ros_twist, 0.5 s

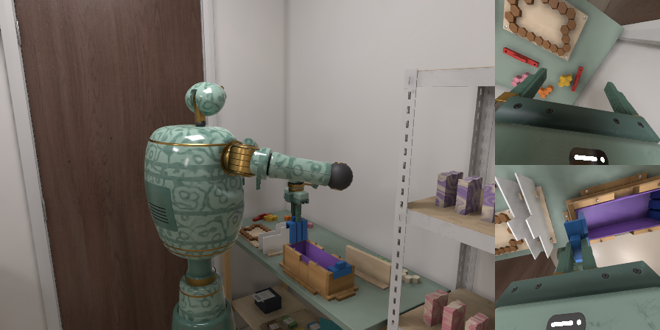R 344 -214 206, 0 -1 -100, -25 -97 1, 15. L 516 242 226, 0 0 -100, 0 100 0, 110. Base. Camera -773 -1126 747, 67 72 -21, 73 -68 -2

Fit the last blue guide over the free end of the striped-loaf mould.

right_twist: {linear: {x: 0.001, y: 0.001, z: -0.075}, angular: {x: 0.01, y: -0.01, z: 0.01}}
right_gripper: {position: 0.008}
left_twist: {linear: {x: 0.000, y: 0.000, z: 0.000}, angular: {x: 0.00, y: 0.00, z: 0.00}}
left_gripper: {position: 0.110}
cmd_vel: {linear: {x: 0.000, y: 0.000}, angular: {z: 0.000}}
